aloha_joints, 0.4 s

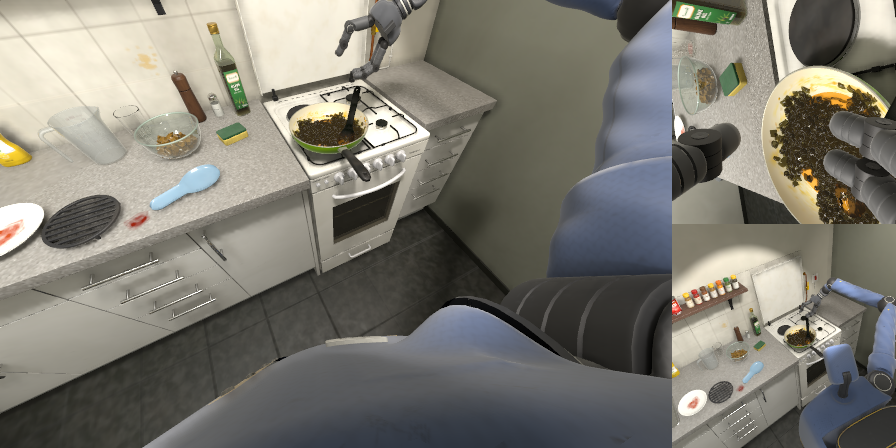R joints 111 50 -106 76 -55 49 -127, 934 -297 218, 11 74 -67, -8 -66 -75, 63, tips 0 -43 177, 15 42 178, -15 41 178. Torso joints 586. Base. Camera 128 -28 510, 55 -15 -82, -27 -96 0
[1.934, 0.870, -1.845, 1.334, -0.965, 0.851, -2.216, 0.41, 0.000, -0.043, 0.177, 0.015, 0.042, 0.178, -0.015, 0.041, 0.178, 0.586, 0.000, 0.000, 0.000]

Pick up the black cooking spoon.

[1.936, 0.870, -1.844, 1.338, -0.966, 0.848, -2.213, 0.41, 0.000, -0.044, 0.177, 0.015, 0.043, 0.178, -0.015, 0.042, 0.178, 0.586, 0.047, -0.027, -0.050]
